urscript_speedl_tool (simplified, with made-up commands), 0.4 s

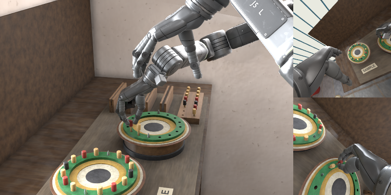R -50 494 995, -3 100 0, -100 -3 4, 10, tips 15 35 125, 24 58 125, 6 61 125, -9 41 61, -21 40 55. L 44 227 681, 0 100 0, 98 0 -21, 96, tips 15 12 123, 21 -106 124, 4 -106 125, -13 -107 122, -28 -104 102. Base. Camera 620, 0 39 92, 100 0 0

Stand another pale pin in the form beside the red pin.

right: speedl(in_tool([-0.076, -0.076, -0.060, 0.00, 0.00, 0.00]), a=5)
right: rq_move(184)
right: set_thumb([0.000, -0.022, 0.000])
right: set_index([0.000, 0.019, 0.000])
right: set_middle([0.000, 0.013, 0.001])
right: set_ring([0.000, -0.002, 0.006])
right: set_little([-0.001, -0.005, 0.008])
left: speedl(in_tool([0.000, 0.000, 0.000, 0.00, 0.00, 0.00]), a=5)
left: rq_move(0)
left: set_thumb([0.000, 0.000, 0.000])
left: set_index([0.000, 0.000, 0.000])
left: set_middle([0.000, 0.000, 0.000])
left: set_ring([0.000, 0.000, 0.000])
left: set_little([0.000, 0.000, 0.000])
set_base([0.000, 0.000, 0.000])
